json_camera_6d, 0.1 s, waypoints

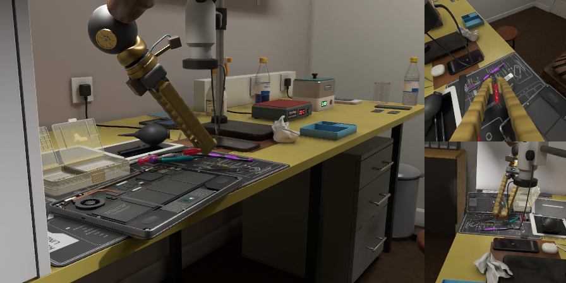R -21 2 1014, 54 69 48, 50 19 -84, 11. Camera 274, 0 -98 -22
{"arm": {"position": [-0.021, 0.002, 1.014], "rotation": [0.675, -0.696, 0.244, 0.501, 0.190, -0.844], "gripper": 0.011}}

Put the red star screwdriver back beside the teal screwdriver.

{"arm": {"position": [-0.035, 0.026, 1.016], "rotation": [0.734, -0.675, 0.076, 0.288, 0.208, -0.935], "gripper": 0.000}}
